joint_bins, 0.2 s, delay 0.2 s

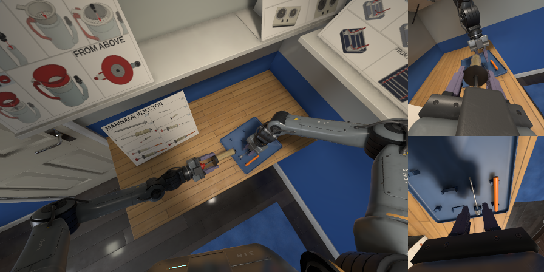R joints 74 52 -116 95 -49 -2 15, 395 -290 75, -9 17 -98, -90 -43 0, 30. L joints 36 39 -97 105 15 5 11, 348 -75 184, 30 -94 -18, -87 -19 -45, 52. Torso joints 786. Base. Head -9 69. Camera 215 -8 873, 36 -5 -93, -15 -99 0

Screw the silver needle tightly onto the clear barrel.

128 128 128 128 128 128 128 82 125 128 131 126 126 131 145 115 128 128 128 128 128 128
